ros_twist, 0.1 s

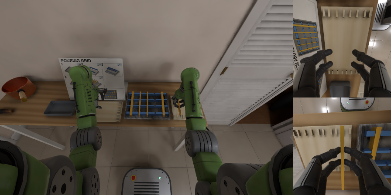R 531 -210 75, 1 -1 -100, 1 100 -1, 1, tips 18 -8 146, 18 10 146, -18 9 146, -18 -8 146. L 524 320 88, 0 0 -100, -100 0 0, 50, tips 19 33 147, 18 -33 147, -18 -33 147, -18 33 147. Base. Camera 108 1 715, 60 1 -80, 1 -100 0

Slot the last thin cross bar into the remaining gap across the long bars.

right_twist: {linear: {x: 0.011, y: 0.235, z: 0.000}, angular: {x: 0.00, y: 0.00, z: 0.00}}
right_gripper: {position: 0.000}
right_thumb: {thumb_x: 0.000, thumb_y: 0.000, thumb_z: 0.000}
right_index: {index_x: 0.000, index_y: 0.000, index_z: 0.000}
right_middle: {middle_x: 0.000, middle_y: 0.000, middle_z: 0.000}
right_ring: {ring_x: 0.000, ring_y: 0.000, ring_z: 0.000}
left_twist: {linear: {x: 0.000, y: 0.000, z: 0.000}, angular: {x: 0.00, y: 0.00, z: 0.00}}
left_gripper: {position: 0.050}
left_thumb: {thumb_x: 0.000, thumb_y: 0.000, thumb_z: 0.000}
left_index: {index_x: 0.000, index_y: 0.000, index_z: 0.000}
left_middle: {middle_x: 0.000, middle_y: 0.000, middle_z: 0.000}
left_ring: {ring_x: 0.000, ring_y: 0.000, ring_z: 0.000}
cmd_vel: {linear: {x: 0.000, y: 0.000}, angular: {z: 0.00}}
